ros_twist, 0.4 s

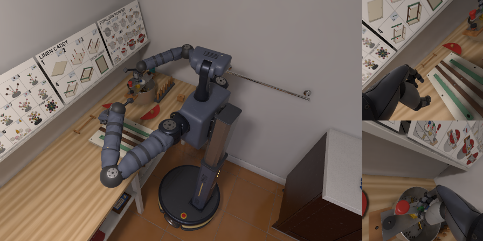R 651 -116 1043, 3 2 -100, 85 -53 2, 7, tips 15 35 124, 24 56 125, 4 59 125, -10 43 56, -22 42 51. L 411 315 1124, 0 -1 -100, -100 -3 0, 25, tips 15 -19 124, 15 -74 125, 6 -44 74, -10 -40 66, -21 -39 60. Base. Camera -334 761 2090, 36 -56 -75, -79 -60 7

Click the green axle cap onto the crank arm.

right_twist: {linear: {x: 0.000, y: 0.000, z: -0.005}, angular: {x: 0.00, y: 0.00, z: 0.00}}
right_gripper: {position: 0.012}
right_thumb: {thumb_x: -0.003, thumb_y: -0.066, thumb_z: 0.025}
right_index: {index_x: 0.007, index_y: 0.034, index_z: 0.012}
right_middle: {middle_x: -0.002, middle_y: 0.041, middle_z: 0.017}
right_ring: {ring_x: 0.000, ring_y: 0.000, ring_z: 0.000}
right_little: {little_x: 0.000, little_y: 0.000, little_z: 0.000}
left_twist: {linear: {x: 0.000, y: 0.000, z: 0.000}, angular: {x: 0.00, y: 0.00, z: 0.00}}
left_gripper: {position: 0.025}
left_thumb: {thumb_x: 0.000, thumb_y: 0.000, thumb_z: 0.000}
left_index: {index_x: 0.000, index_y: 0.000, index_z: 0.000}
left_middle: {middle_x: 0.000, middle_y: 0.000, middle_z: 0.000}
left_ring: {ring_x: 0.000, ring_y: 0.000, ring_z: 0.000}
left_little: {little_x: 0.000, little_y: 0.000, little_z: 0.000}
cmd_vel: {linear: {x: 0.000, y: 0.000}, angular: {z: 0.000}}
